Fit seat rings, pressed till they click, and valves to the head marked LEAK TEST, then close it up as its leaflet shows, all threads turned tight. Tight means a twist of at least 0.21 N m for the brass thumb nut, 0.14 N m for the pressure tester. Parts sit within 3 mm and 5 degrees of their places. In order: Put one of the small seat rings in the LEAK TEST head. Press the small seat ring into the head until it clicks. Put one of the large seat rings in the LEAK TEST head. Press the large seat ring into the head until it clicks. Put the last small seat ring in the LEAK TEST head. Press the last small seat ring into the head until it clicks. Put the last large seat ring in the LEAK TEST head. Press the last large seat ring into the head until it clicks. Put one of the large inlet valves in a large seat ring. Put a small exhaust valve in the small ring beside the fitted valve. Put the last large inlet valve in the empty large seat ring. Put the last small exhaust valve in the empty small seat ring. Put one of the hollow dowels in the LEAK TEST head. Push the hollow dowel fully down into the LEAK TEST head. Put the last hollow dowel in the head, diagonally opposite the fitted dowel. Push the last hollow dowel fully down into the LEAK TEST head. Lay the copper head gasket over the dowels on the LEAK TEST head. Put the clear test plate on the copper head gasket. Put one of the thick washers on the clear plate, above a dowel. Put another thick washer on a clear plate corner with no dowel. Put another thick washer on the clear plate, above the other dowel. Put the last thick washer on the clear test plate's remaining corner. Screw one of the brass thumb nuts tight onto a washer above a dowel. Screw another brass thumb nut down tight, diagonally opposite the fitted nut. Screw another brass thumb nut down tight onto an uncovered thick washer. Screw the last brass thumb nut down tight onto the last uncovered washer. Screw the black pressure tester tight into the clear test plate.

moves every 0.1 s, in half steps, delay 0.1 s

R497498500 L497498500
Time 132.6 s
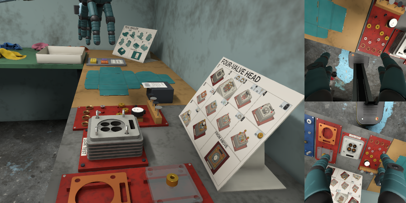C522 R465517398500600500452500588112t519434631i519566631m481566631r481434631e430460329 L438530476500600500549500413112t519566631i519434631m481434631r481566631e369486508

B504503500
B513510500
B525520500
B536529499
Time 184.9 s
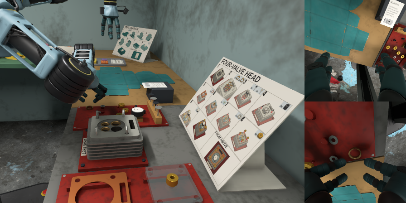C522 R440594465500598521400500501033t518475610i519524609m481525609r481475609e451542378 L450530527500600500548500412112t519566631i519434631m481434631r481566631e379487551

R499530501
R497528500
R499522499
R499514499
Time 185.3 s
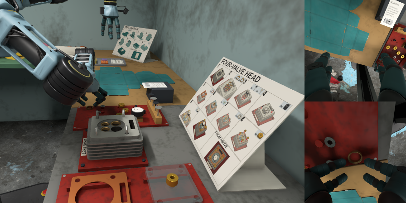C522 R440599466500598521400500501033t518475610i519524609m481525609r481475609e450543378 L450530527500600500548500412112t519566631i519434631m481434631r481566631e379487551

hold
hold
hold
Rt500505500i500494500m500494500r500506500
Rt500512500i500488500m500488500r500512500
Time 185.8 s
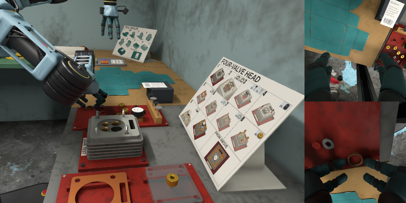C522 R440599465500598521400500501031t518476610i519524609m481524609r481476609e450543378 L450530527500600500548500412112t519566631i519434631m481434631r481566631e379487551

Rm500488500r500512500
Rt500501498i500498498m500498498r500502498
Rt500504497i500494496m500496497r500504497
Ri500493496m500497497r500503497
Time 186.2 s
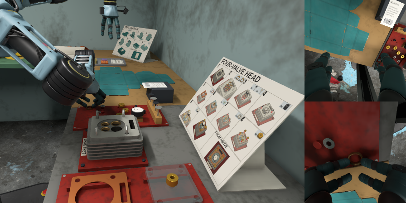C522 R440599465500598521400500501019t518482609i519517609m481516608r481484608e450543378 L450530527500600500548500412112t519566631i519434631m481434631r481566631e379487551

Rt500505498i500493497m500495497r500505497
Rt500506498m500496498r500504498
Ri500492496
hold
hold
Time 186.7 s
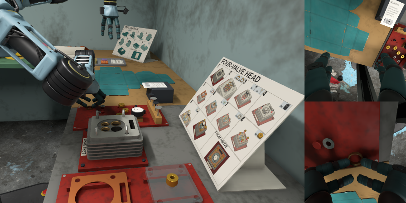C522 R440599465500598521400500501019t518483609i519518609m481510606r481490606e450543378 L450530527500600500548500412112t519566631i519434631m481434631r481566631e379487551

R500482497
R503460489500496500500
R516436465500486500500t500504497i500492496m500501501r500499501
R531424434500474500500i500493496
R547422402500464500500i500492496
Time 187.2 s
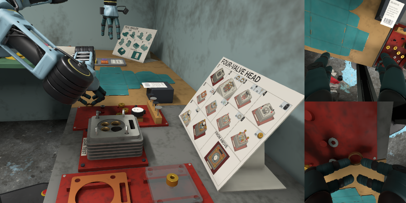C522 R441592462499598521400500497019t518483610i519518610m481510606r481490606e452539373 L450530527500600500548500412112t519566631i519434631m481434631r481566631e379487551

R558426381500456500500t500505497i500492495
R565434368500450500500i500491495m500499499r500501499
R565442363500448500500
R568450360500446500500
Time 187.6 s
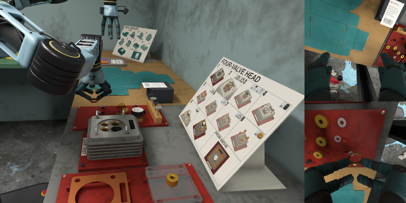C522 R451580443494598520404500472019t519483609i519518610m481511606r481489606e449523352 L451530527500600500548500412112t519566631i519434631m481434631r481566631e379487551

R568456357497446500500
R570466356497446500500
R571476354499446501500
R570494359500448500500
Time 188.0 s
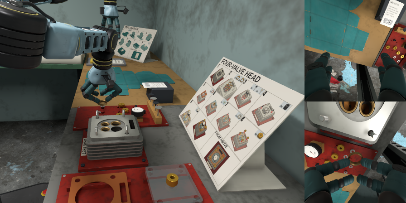C522 R463573418488598517418500443019t519483609i519518610m481510605r481490605e439507338 L451530527500600500548500412112t519566631i519434631m481434631r481566631e379487551

R562512368500452500500
R546532401499462499500
R528544437499476499500
R513536471499488499500
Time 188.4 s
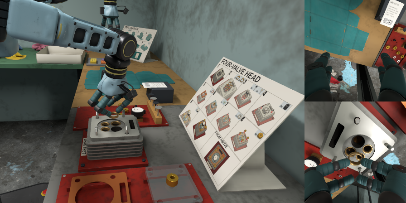C522 R473576398484598514435500424019t519483609i519518610m481510605r481490605e434501334 L451530527500600500548500412112t519566631i519434631m481434631r481566631e379487551

hold
Rt500504498i500492495m500501501r500499501
Rt500503499i500494497m500503502r500497502
R496498501499500499500t500502499i500495497m500504502r500496502
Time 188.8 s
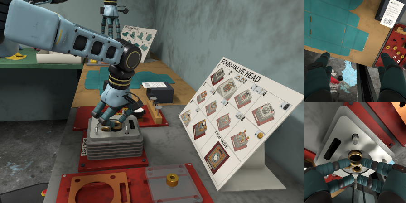C522 R475580395484598513438500422019t519483609i519518610m481510606r481490606e434502334 L451530527500600500548500412112t519566631i519434631m481434631r481566631e379487551

hold
hold
R497502500
R497506503
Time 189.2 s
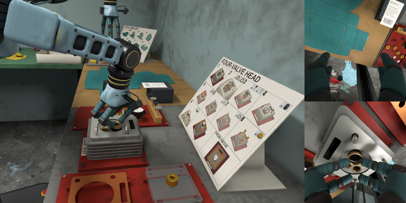C522 R475580395484598513438500422019t519483610i519518610m481514607r481486607e434502334 L451530527500600500548500412112t519566631i519434631m481434631r481566631e379487551

R497510503
R497512503
R497510500
R497508500
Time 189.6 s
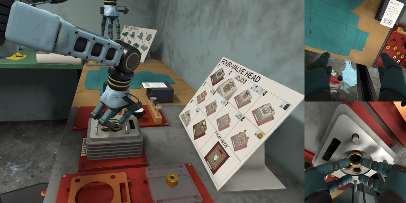C522 R475582396484598513438500422019t519483610i519517609m481514607r481486607e435502335 L451530527500600500548500412112t519566631i519434631m481434631r481566631e379487551

hold
R499502501
hold
hold
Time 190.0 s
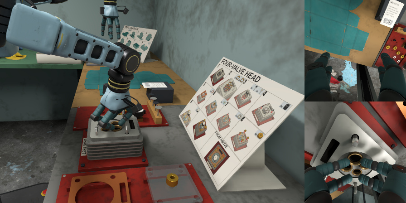C522 R475583396484598513438500422019t519482610i519517609m481514607r481486607e435503335 L451530527500600500548500412112t519566631i519434631m481434631r481566631e379487551

R497500500
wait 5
R496496501
hold
hold
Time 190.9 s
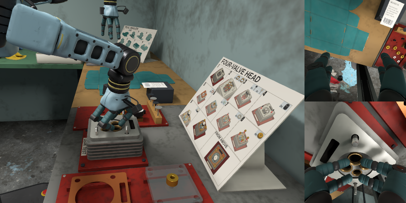C522 R474583396484598513438500422019t519482610i519517609m481514607r481486607e435503335 L451530527500600500548500412112t519566631i519434631m481434631r481566631e379487551

hold
Rt500502499i500497498
Rt500501499i500499499
Rt500499500i500501500m500501500r500499500
Rt500496500i500504500m500503500r500497500
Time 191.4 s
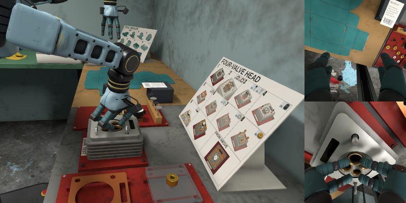C522 R474583396484598513438500422019t519482609i519518609m481514607r481486607e435503335 L451530527500600500548500412112t519566631i519434631m481434631r481566631e379487551

Rm500504500r500496500
Rm500505501r500495501
Rm500504501r500496501
Rm500503501r500497501
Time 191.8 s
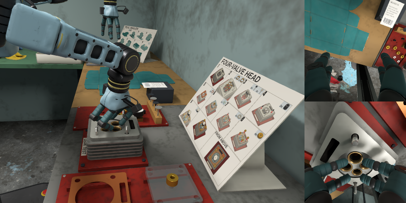C522 R474583396484598513438500422026t519479610i519521609m481520608r481481608e435503335 L451530527500600500548500412112t519566631i519434631m481434631r481566631e379487551

Rm500502501r500498501
Rr500498501
Rm500501501
R499498501
R499496501
R499492501
R497490500
hold
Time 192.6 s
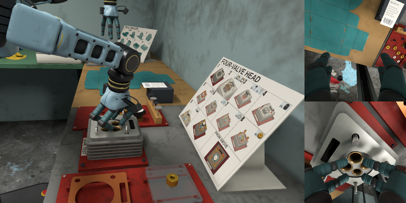C522 R474582396484598513438500422027t519479610i519521609m481521609r481479609e435502335 L451530527500600500548500412112t519566631i519434631m481434631r481566631e379487551

hold
hold
hold
R497498503t500506499i500495499m500495500r500505500
hold
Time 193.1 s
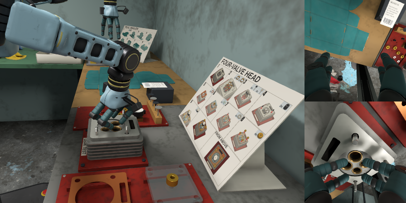C522 R474581396484598513438500422025t519479610i519521609m481520609r481480609e435502334 L451530527500600500548500412112t519566631i519434631m481434631r481566631e379487551

R494500503i500495500m500495500r500505500
R496500501m500498500r500502500
R496502501t500504497i500493496m500493496r500507496
R497502500t500502500i500497500m500498500r500502500
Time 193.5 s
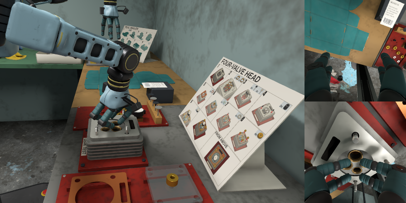C522 R474582396484598513438500422014t519485608i519516609m481515609r481485609e435502334 L451530527500600500548500412112t519566631i519434631m481434631r481566631e379487551

R497506500t500505498i500493496m500492496r500507496
R497508500t500499501i500501501m500501501r500499501
R499512501t500499501i500501501m500502501r500499501
R497514503i500503502
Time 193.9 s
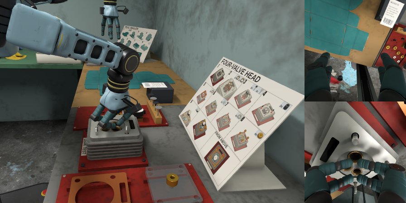C522 R474583396484598513438500422009t519487608i519512607m481512608r481488607e435503335 L451530527500600500548500412112t519566631i519434631m481434631r481566631e379487551

R496516501r500498502
R496516501m500501501r500499501
R496520498t500499502i500501502
R497524500t500498503i500502503
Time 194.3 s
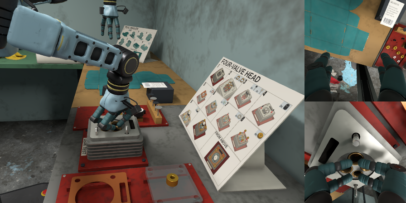C522 R474584396485598513438501422008t518488606i519512606m481514609r481486609e436503335 L450530527500600500548500412112t519566631i519434631m481434631r481566631e379487551

R496524498t500497504
R496522498t500496505i500504505
R494522497t500495506i500504505
Rt500494507i500505505
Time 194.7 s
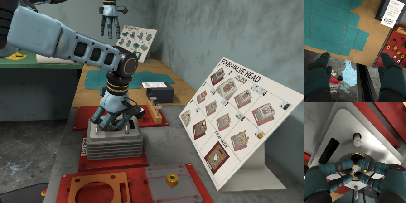C522 R474585396487598512438501422006t517489606i519511607m481514609r481486609e436504335 L450530527500600500548500412112t519566631i519434631m481434631r481566631e379487551

Rt501493507
Rt501492508i500506506
Rt501491509i500507506
R494520497t499484509i500514506m500506500r500494500
R496504498t498475508i500522505m500511500r500489500
R497484500t499472508i500525505
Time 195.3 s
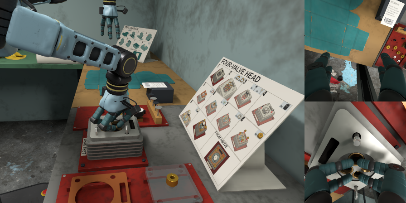C522 R474585396487598512438501422006t519489606i519511607m481516609r481484609e435504335 L450530527500600500548500412112t519566631i519434631m481434631r481566631e379487550

R503458509503496506500t500470508i500528506
R515442524501492504500t499476505m500503500r500497500
R536436555497482500500t500493500i500504499
R555442583496474496500t500503496i500498497e567564561
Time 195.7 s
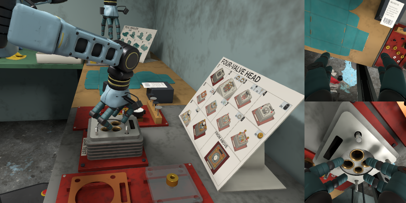C522 R476578398484598512440500420044t519469615i519529613m481525609r481476609e437505336 L451530527499600500548500412112t519566631i519434631m481434631r481566631e379487551

R571462609496464493500t500505495i500496497e588578593
R581482619496462493500t500504496e594570615
R585498626496460490500t500502498e589562634
R586508625496460490500
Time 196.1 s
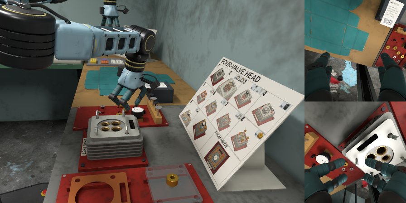C522 R488572416485599507457500410035t519474610i519525610m481525609r481476609e452517354 L451530527500600500548500412112t519566631i519434631m481434631r481566631e379487551

R581518619497460489500
R574528609497464489500
R557536586499470490500
R541538560499480490500
